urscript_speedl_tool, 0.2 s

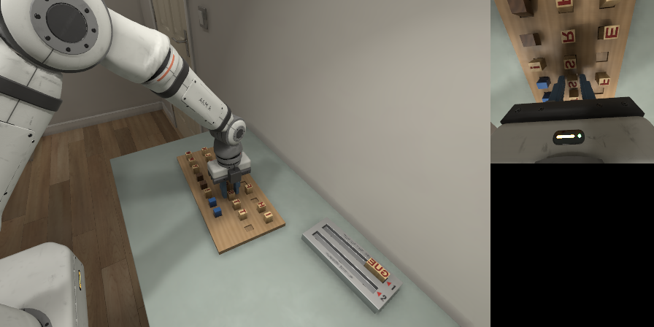R -37 538 498, 0 100 0, 89 0 45, 28. Base. Camera 1417, 1 65 76, 100 -1 0

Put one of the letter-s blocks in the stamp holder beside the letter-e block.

speedl(in_tool([-0.001, 0.000, 0.002, 0.00, 0.00, 0.00]), a=5)
rq_move(226)
set_base([0.000, 0.000, 0.00])
